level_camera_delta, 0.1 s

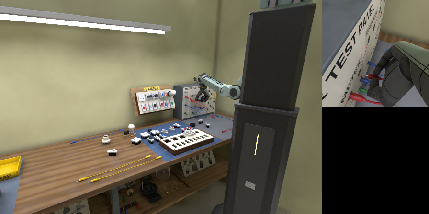R 351 380 1581, -40 89 23, 84 26 47, 0, tips 23 40 129, 25 66 131, 8 53 78, -13 51 69. Base. Camera 551, 0 26 96, 100 0 0

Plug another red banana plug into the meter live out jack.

R496499506500501500500t500505498i501496498m500500500r500500500 B500500500
